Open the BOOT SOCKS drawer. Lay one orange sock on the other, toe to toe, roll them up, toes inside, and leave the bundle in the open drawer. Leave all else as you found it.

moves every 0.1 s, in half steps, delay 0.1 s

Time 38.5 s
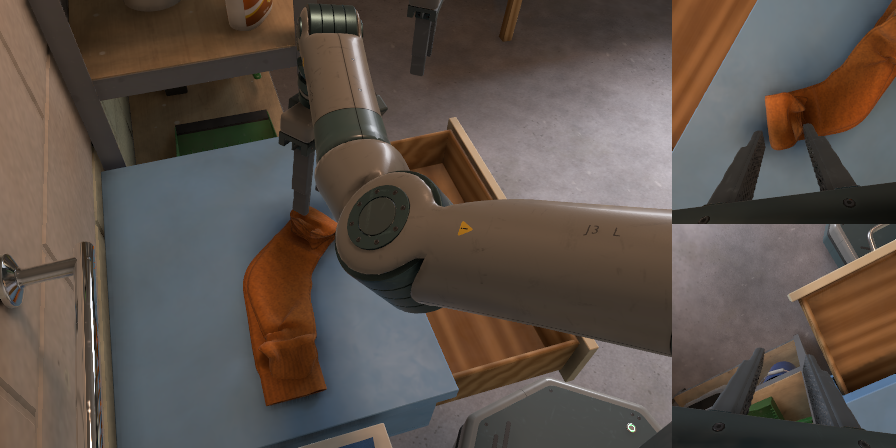C552 R541662472500600500467500406050e625585483 L492668394489598484445480419050e517597322

L504524498502498499500
L506550495e512514508
L507566490500496500500
L505562491500496500487
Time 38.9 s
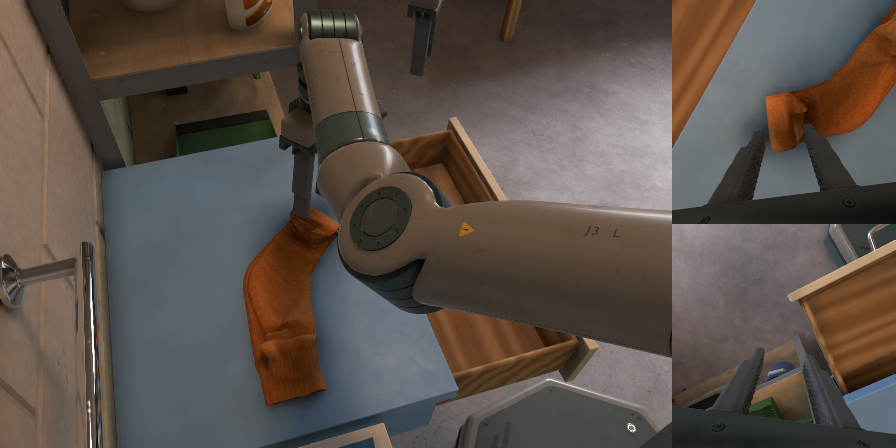C552 R541662472500600500467500406050e626585483 L492673395490598484446481418050e518599322

L502542490
L500522491503498501488
L497508488
L495504485500500500490
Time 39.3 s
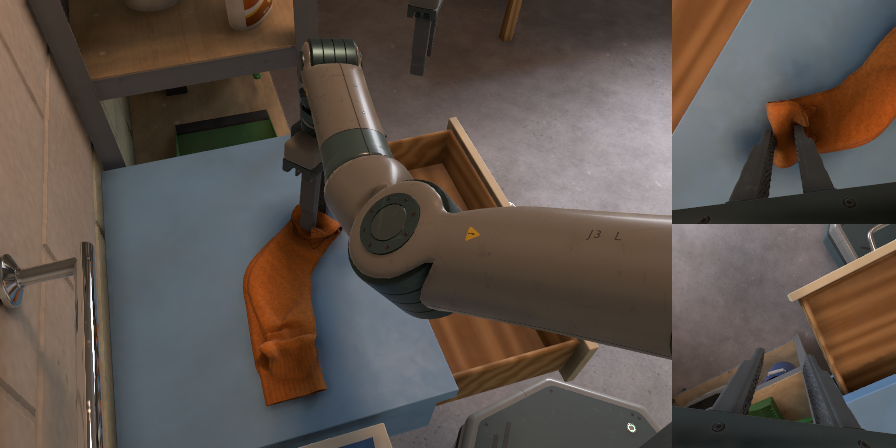C552 R541662472500600500467500406050e625585483 L493680393490598484447481417025e519602322

L493502485500500500490
L494502487500500500492
L496502491500500500492
hold
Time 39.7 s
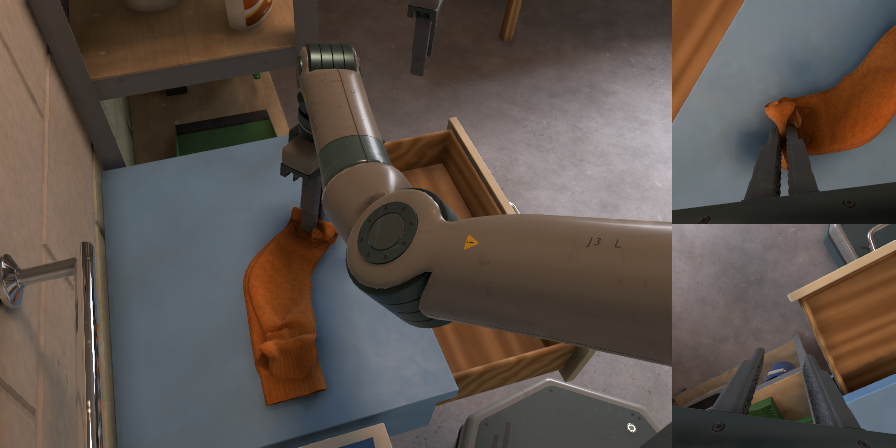C552 R541662472500600500467500406050e625585483 L492680392489598484447481417008e519602320

hold
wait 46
L499500494504500498500
L496482486517500490500
L490460478534498478500
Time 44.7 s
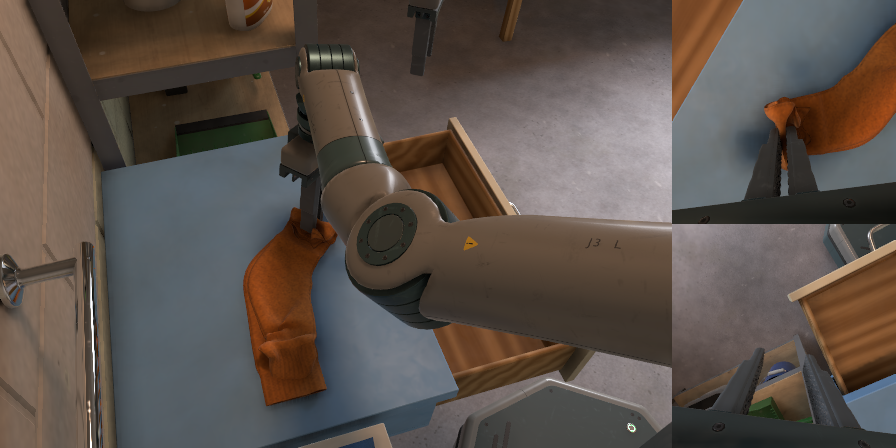C552 R541662472500600500467500406050e625585483 L491680392490598485447482417008e518602318

L483442468554498465500
L479434459569496453500
L476450456573496452500
L475472454573498454500
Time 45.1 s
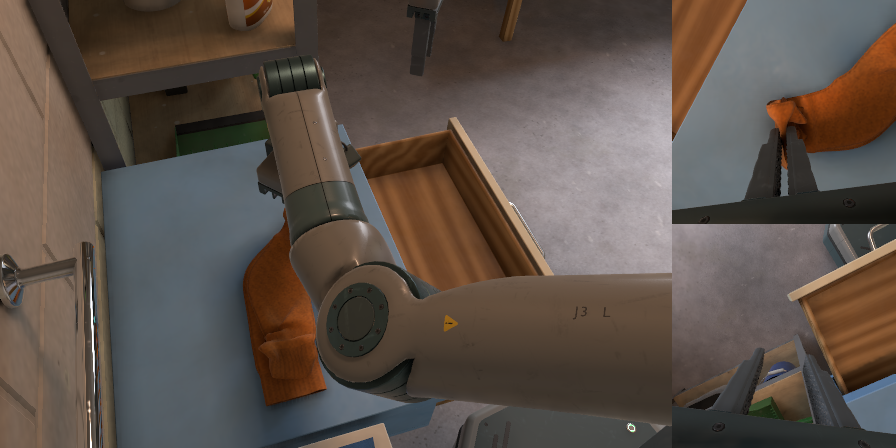C552 R541662472500600500467500406050e625585483 L489672387509599514448517416008e511608293

L477494458569498458500
L477508458565496460500
L479516463564492462500
L480520465563488465500
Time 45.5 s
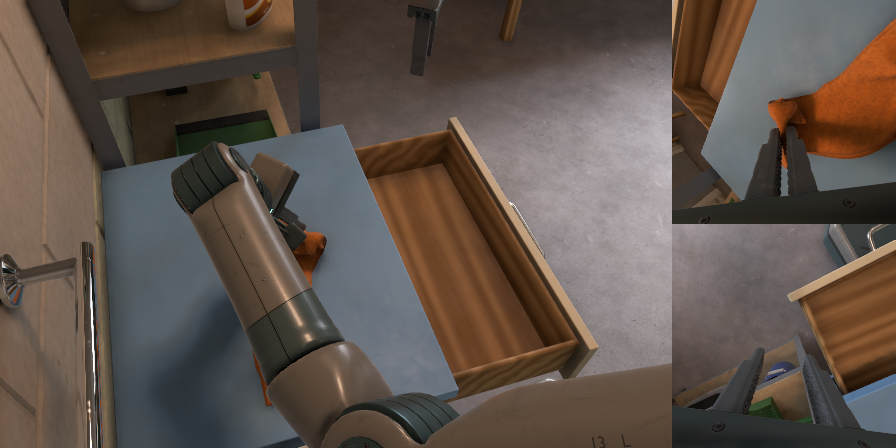C552 R541662472500600500467500406050e626585483 L485671380531581550458559431008e515617276

L482520471555486471500
L487516477545488478510
L494508487527492486500
L499500494515496493519
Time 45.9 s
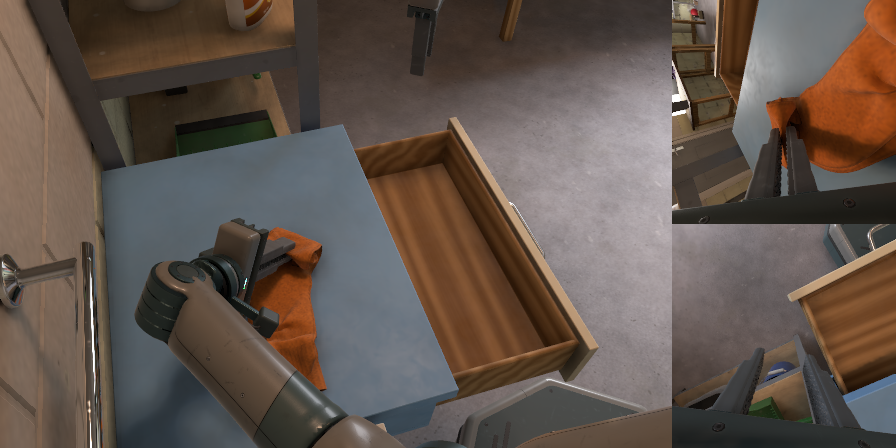C552 R541662472500600500467500406050e626585483 L482675376538556573474583450017e522624272

L501492497
L499488494500496500500
L496478477500486500500e506506455
L493468459500470500500
